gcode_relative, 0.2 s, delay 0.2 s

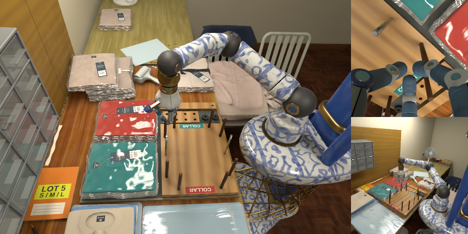R 538 -29 193, -1 0 -100, 14 -99 -1, 9, tips 0 -12 147, 12 6 147, -10 6 147. Base. Camera 609 549 856, -12 -66 -74, -99 11 5

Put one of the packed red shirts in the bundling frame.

G91 G1 X8.6 Y17.0 Z-26.5 A-0.1 B-0.1 C5.5 S0.0
M100 (thumb) 0.0 1.6 0.0
M100 (index) -2.7 -1.6 -1.3
M100 (middle) 1.8 -1.1 -1.1
